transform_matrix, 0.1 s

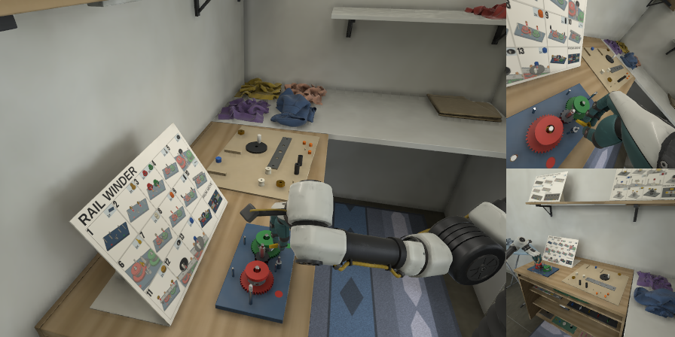R 567 -287 107, 2 -1 -100, 5 -100 1, 5, tips 15 36 124, 23 55 125, 6 57 124, -10 43 56, -22 42 51. Base. Camera 680 227 642, -8 -84 -54, -100 9 0
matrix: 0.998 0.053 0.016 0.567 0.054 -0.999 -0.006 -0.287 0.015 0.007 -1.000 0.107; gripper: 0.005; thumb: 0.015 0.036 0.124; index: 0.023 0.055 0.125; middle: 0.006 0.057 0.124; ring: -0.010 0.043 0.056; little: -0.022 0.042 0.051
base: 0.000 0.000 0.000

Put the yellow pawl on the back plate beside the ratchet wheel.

matrix: 0.999 0.036 0.040 0.567 0.036 -0.999 -0.012 -0.291 0.039 0.014 -0.999 0.086; gripper: 0.000; thumb: 0.016 0.045 0.121; index: 0.022 0.050 0.123; middle: 0.006 0.053 0.123; ring: -0.011 0.043 0.056; little: -0.021 0.041 0.052
